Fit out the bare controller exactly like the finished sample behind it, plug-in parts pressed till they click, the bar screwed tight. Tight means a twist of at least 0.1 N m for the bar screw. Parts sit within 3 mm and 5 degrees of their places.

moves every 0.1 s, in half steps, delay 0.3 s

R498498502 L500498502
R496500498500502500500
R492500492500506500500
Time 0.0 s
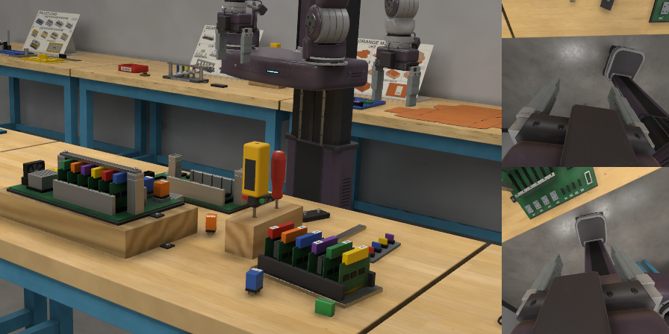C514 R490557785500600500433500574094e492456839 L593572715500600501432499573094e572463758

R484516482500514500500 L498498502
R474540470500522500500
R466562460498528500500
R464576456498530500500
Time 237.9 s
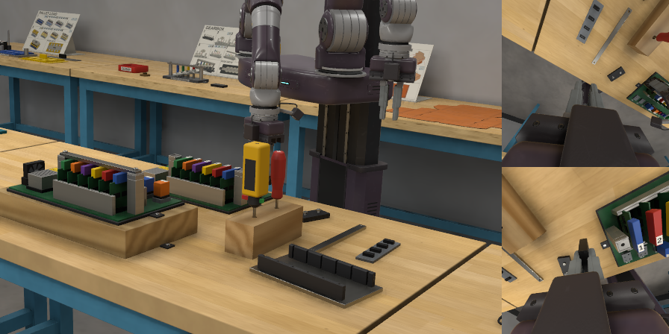C514 R512613687500600499439501579014e510510741 L581572663500600500403500524016e568461706

R404462574502490502500
R404474576502490502500
R402484578502490502500
R402494578504490502500
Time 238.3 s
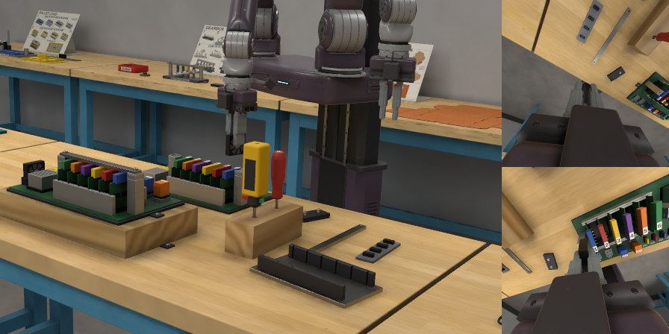C514 R493596702500600499434501575014e501492750 L581572663500600500403500524016e568462706

R400500578502490502500
R400508578502490502500
R400516580502490502500
R402526578502490502500
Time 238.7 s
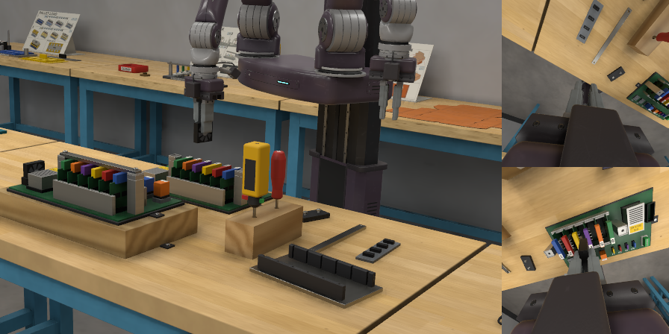C514 R472594718500600499428501570014e490484760 L581572663500600500403500524016e568462706

R406536576502490502500
R412552570500492502500
R418566566500492502500
R434574552500494502500
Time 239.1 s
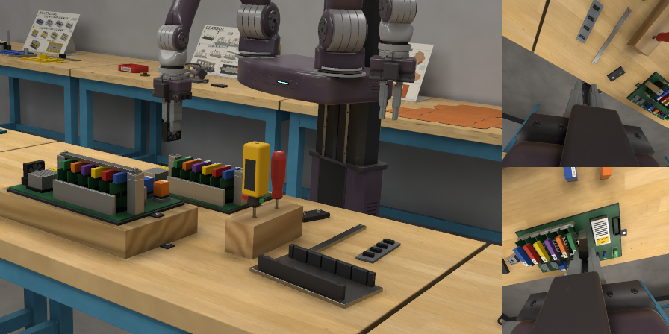C514 R454597732501600500424501565014e477484767 L581572663500600500403500524016e568462706

R454578538500496502500
R476564524
R490544512500498502500
R498522506
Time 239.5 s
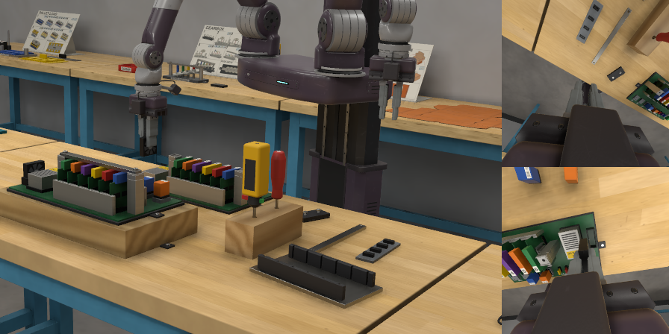C514 R436613746501600500420501560014e463494770 L581572663500600500403500524016e568462706

R502506504500500502500
hold
R500498502
R500500502
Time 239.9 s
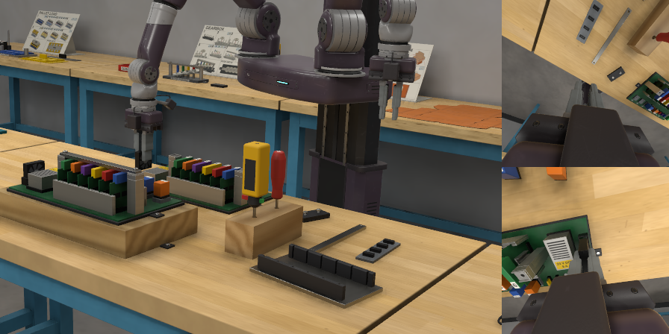C514 R434621748500600500419500559014e458503770 L581572663500600500403500524016e568462706

R502508504
R502516504
R502520504
R500520502
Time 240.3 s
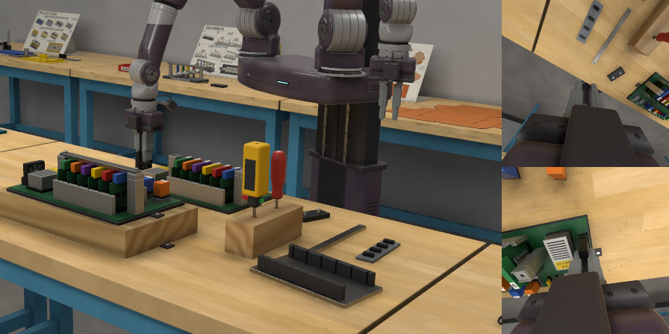C514 R434621748500600500419500559014e459503770 L581572663500600500403500524016e568462706

R500516502
R500512502
R502510504
R500510502500500502500
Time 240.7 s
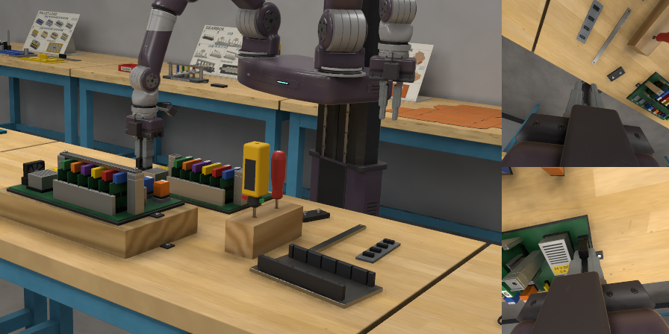C514 R434626748500600500419500559014e458506769 L581572663500600500403500524016e568462706

R500510502
R500508502
hold
R500510502
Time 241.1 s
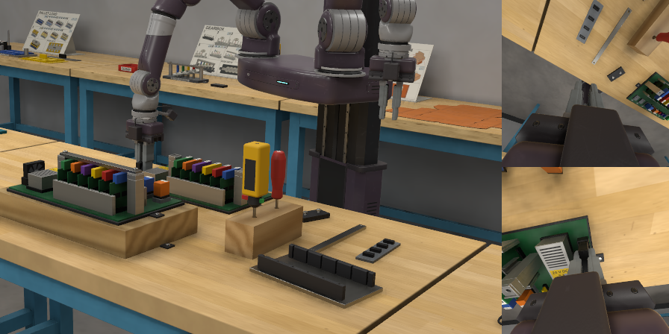C514 R434628749500600500419500559014e457509768 L581572663500600500403500524016e568462706

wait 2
R500504504500500500512
R500500504
R500498502
hold
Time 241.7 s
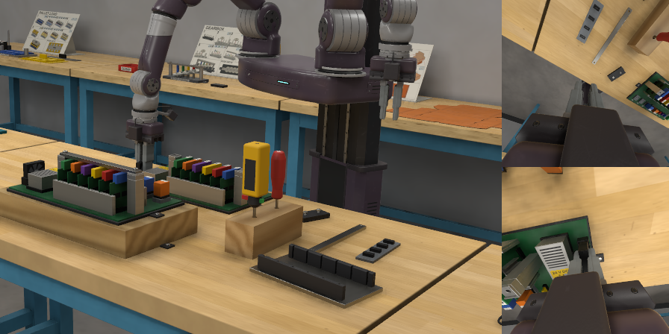C514 R434628748499600501419499559014e457509768 L581572663500600500403500524016e568462706

hold
hold
hold
hold
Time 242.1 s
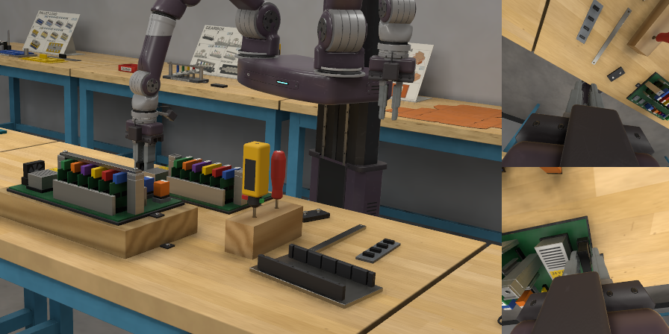C514 R434629748500600501419499559026e457509768 L581572663500600500403500524016e568462706

R500486502
R500470500
R494450492500502500500
R488440478500504500500
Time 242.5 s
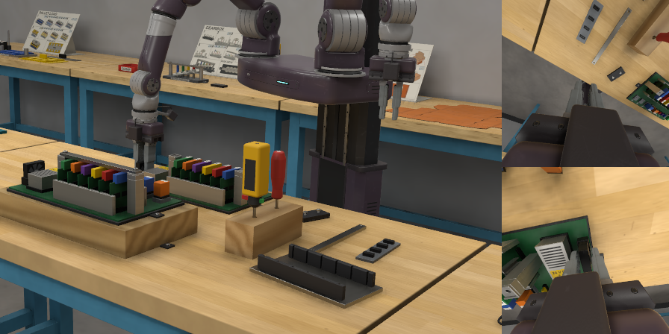C514 R434629749499600501419499559026e457509768 L581572663500600500403500524016e568462706

R472450452500510500500
R458468428498514498500
R452484418500516498500
R452494416500516500500
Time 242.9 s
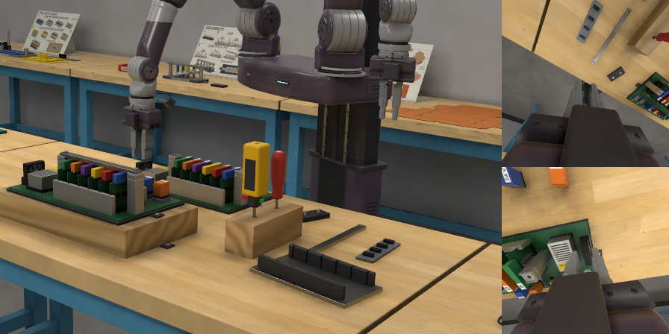C514 R432618745499600501421499561026e459502769 L581572663500600500403500524016e568462706

R456500422498516500500
R462502432498514500500
R472504452498510500500
R482504470498506502500
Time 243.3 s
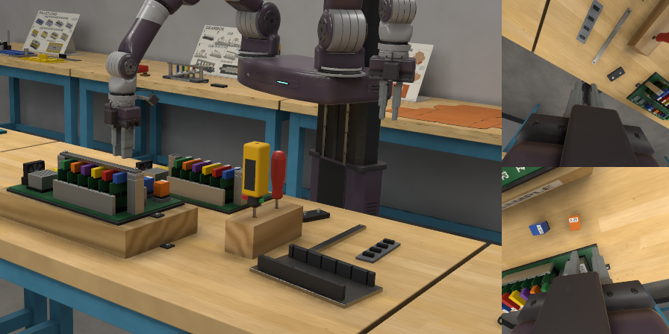C514 R422615727500600501429499570026e457508763 L581572662500600500403500524016e568462706

R492502486
hold
hold
R500498504498500500500
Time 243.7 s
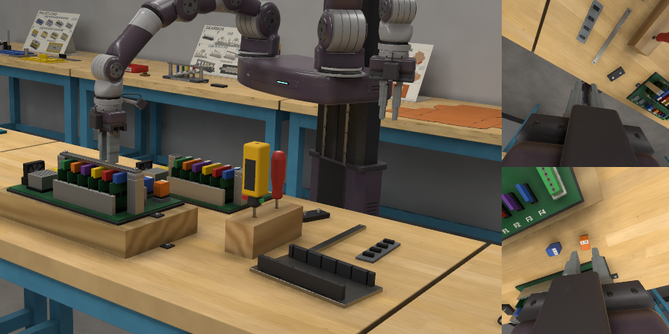C514 R416616717500600501434499575026e455518758 L581572663500600500403500524016e568462706

hold
hold
R502508504500500500524
R502518504500498500500
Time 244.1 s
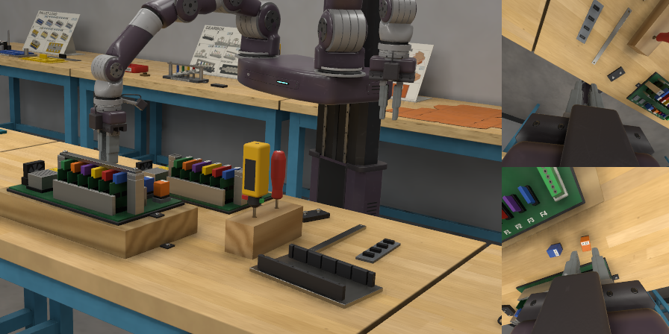C514 R416616717500600500434500575026e455519758 L581572663500600500403500524016e568462706

R502534504
R502546506
R500552504
R500552504
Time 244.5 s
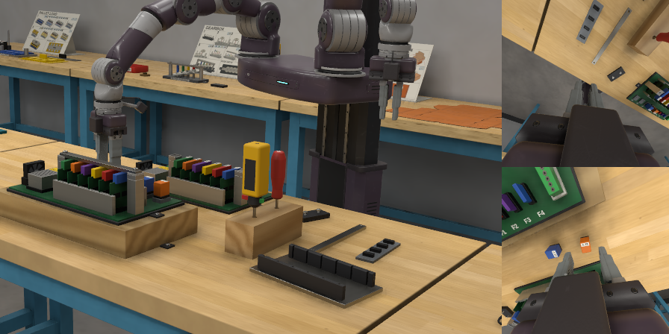C514 R416619717500600500433500574050e455520758 L581572663500600500403500524016e568462706

R502540504
R502524502
R502510502
R500502502
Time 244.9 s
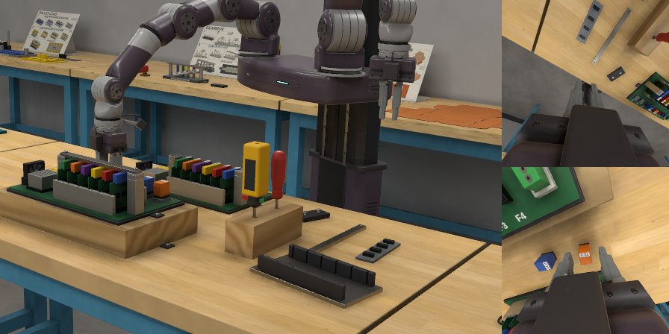C514 R416630718500600500433500574050e454530757 L581572663500600500403500524016e568462706

hold
hold
R500498502500498500460
R500498502500498500460
R502498504500500500468
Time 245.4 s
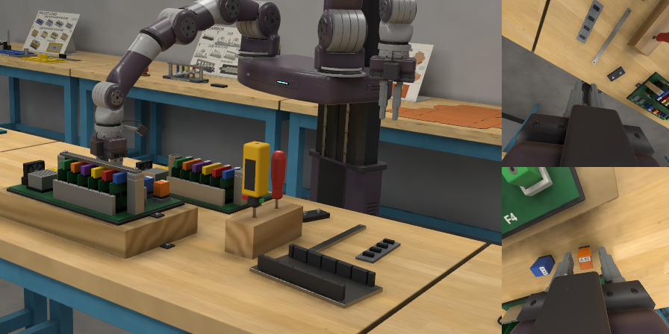C514 R416632717500600500433500574050e455533757 L581572663500600500403500524016e568462706

R502498504
hold
hold
R500482502
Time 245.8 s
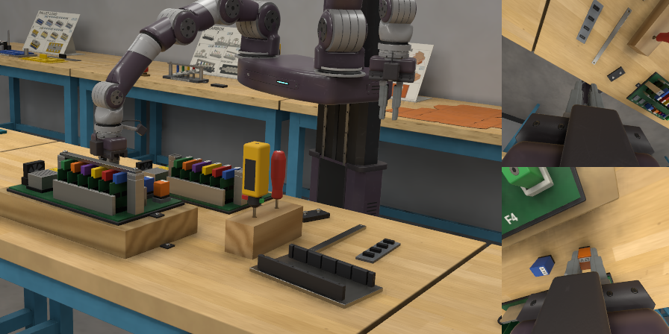C514 R416632717500600500432500574021e455533757 L581572663500600500403500524016e568462706

R504464502498496500500
R518444504500482500500
R534432506502468500500
R546432506500454500500
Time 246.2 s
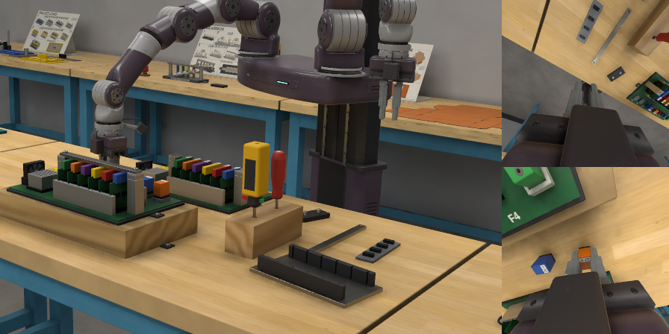C514 R416630717500600500432500574021e455532757 L581572663500600500403500524016e568462706

R558438506500442498500
R564446506502436498500
R566452508502434500500
R568460508502432500500
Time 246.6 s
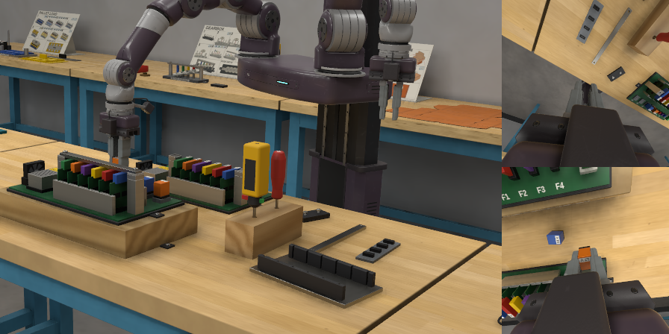C514 R424617718499600499415500552021e458516757 L581572663500600500403500524016e568462706

R570464508502432498500
R570468508502430498500
R570470506502430500500
R570474508502430500500
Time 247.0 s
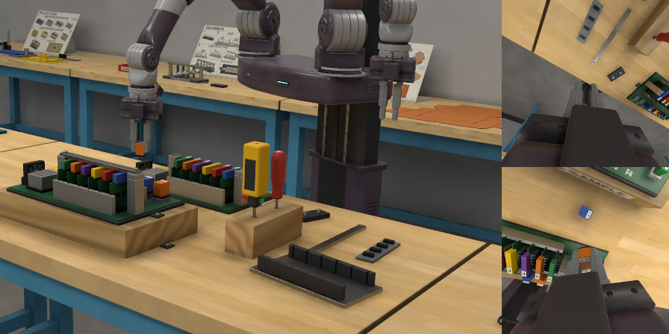C514 R438607719499600500400499506021e467502758 L581572663500600500403500524016e568462706

R570476508500428498500
R570480508500428498500
R570484506502430500500
R572486508502430500500
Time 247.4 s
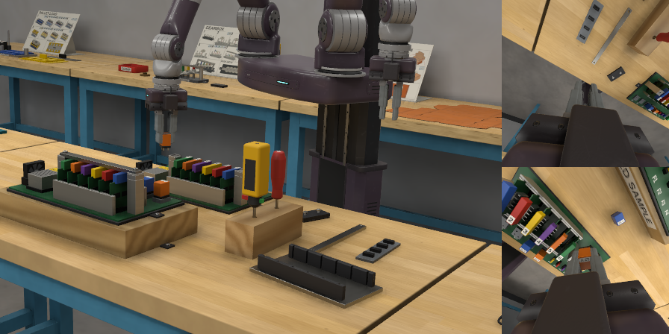C514 R453602720499600500411499455021e476493759 L581572663500600500403500524016e568462706

R570488508500428498500
R570492506500428498500
R570496506500430500500
R568500506500430500500
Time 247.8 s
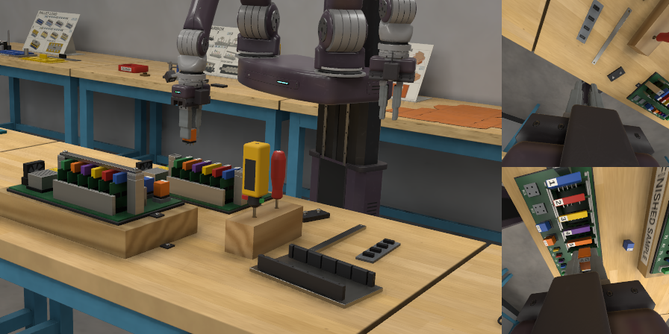C514 R466599720499600500440499420021e485487760 L581572663500600500403500524016e568462706

R570504508502428498500
R570510508500430498500
R570516506500430498500
R568524506500430500500
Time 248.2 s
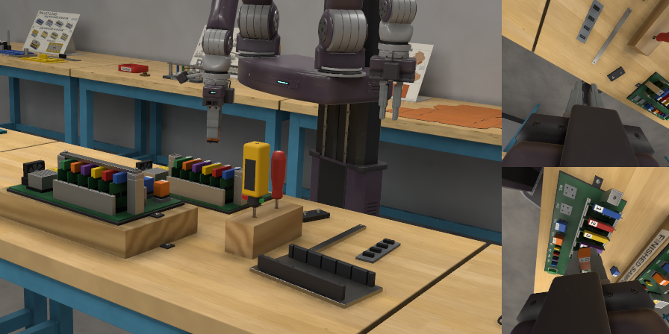C514 R483598721499600500497500400021e493484760 L581572663500600500403500524016e568462706

R566532508500432500500
R564546508500436498500
R558560506500442498500
R546574504498454498500
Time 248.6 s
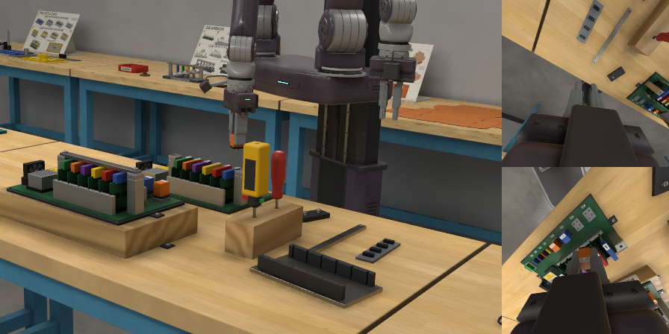C514 R498603722499600500547501412021e501485758 L581572663500600500403500524016e568462706

R532580504498468498500
R516564502498482500500
R504544502
R500522504
